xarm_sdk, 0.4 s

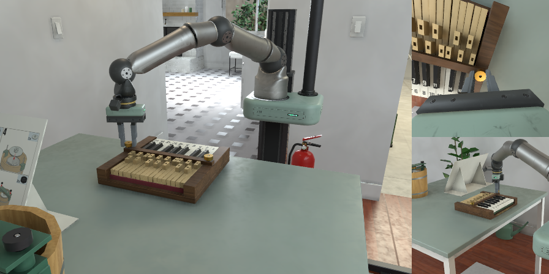R 663 -323 84, 0 0 -100, 36 -93 0, 24. Base. Camera 1494 266 464, -87 -34 -34, -37 93 0
arm.set_servo_cartesian([663.4, -323.4, 83.5, 179.9, -0.1, 20.9])
arm.set_gripper_position(188)
base.move(0.0, 0.0, 0.0)

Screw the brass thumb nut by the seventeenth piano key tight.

arm.set_servo_cartesian([664.4, -323.0, 83.5, 179.9, 0.0, -8.2])
arm.set_gripper_position(280)
